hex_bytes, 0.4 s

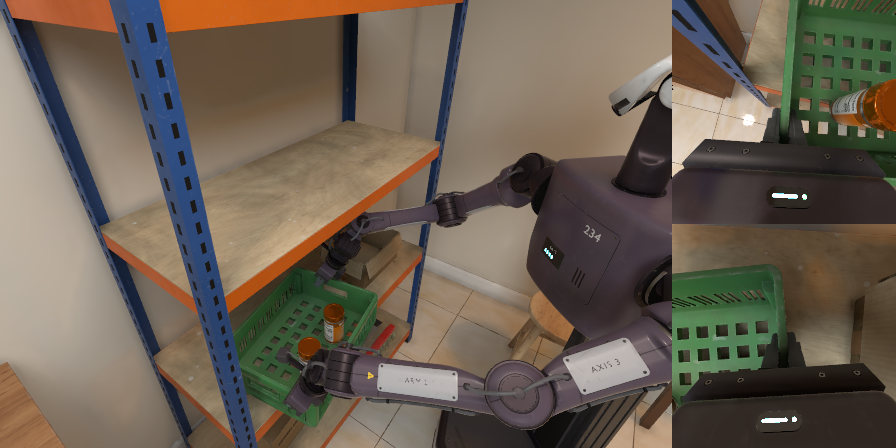R -54 837 930, -42 88 22, 46 0 89, 10. L -103 837 518, -44 87 23, 46 0 89, 10. Camera 941, 0 55 84, 100 0 0

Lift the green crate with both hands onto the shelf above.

7C17F57D87F5811808FF87DC7DD7EA800800800FFF
